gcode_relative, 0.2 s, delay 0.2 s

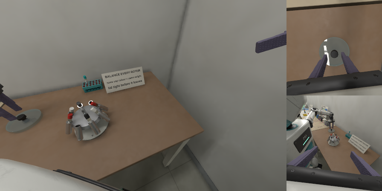R 369 -179 415, -4 88 -48, 100 0 -8, 128. L 264 726 75, 0 0 -100, 76 65 0, 54. Base. Camera 150 21 474, 70 18 -69, 25 -97 0

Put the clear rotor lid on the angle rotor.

T2 G91 G1 X0.0 Y0.0 Z-14.0
